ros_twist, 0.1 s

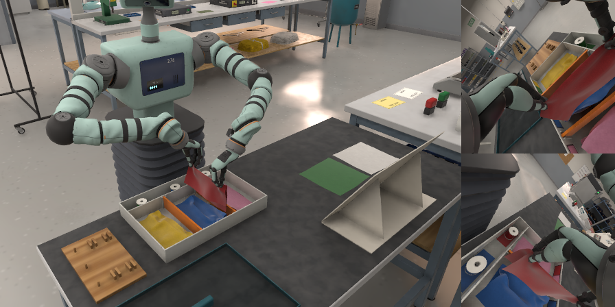R 350 -76 157, -1 0 -100, 1 100 0, 0, tips 13 35 106, 18 47 106, 3 44 107. L 505 -79 157, 0 0 -100, 1 100 0, 0, tips 12 -34 106, 14 -45 106, 4 -41 105. Base. Camera 1312 -719 856, -66 56 -50, 65 76 0

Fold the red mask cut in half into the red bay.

right_twist: {linear: {x: 0.012, y: 0.014, z: -0.048}, angular: {x: -0.03, y: -0.02, z: -0.04}}
right_gripper: {position: 0.000}
right_thumb: {thumb_x: 0.000, thumb_y: 0.000, thumb_z: 0.000}
right_index: {index_x: 0.000, index_y: 0.000, index_z: 0.000}
right_middle: {middle_x: 0.000, middle_y: 0.000, middle_z: 0.000}
left_twist: {linear: {x: 0.007, y: 0.017, z: -0.048}, angular: {x: 0.00, y: 0.00, z: 0.00}}
left_gripper: {position: 0.000}
left_thumb: {thumb_x: 0.000, thumb_y: 0.000, thumb_z: 0.000}
left_index: {index_x: 0.000, index_y: 0.000, index_z: 0.000}
left_middle: {middle_x: 0.000, middle_y: 0.000, middle_z: 0.000}
cmd_vel: {linear: {x: 0.000, y: 0.000}, angular: {z: 0.00}}
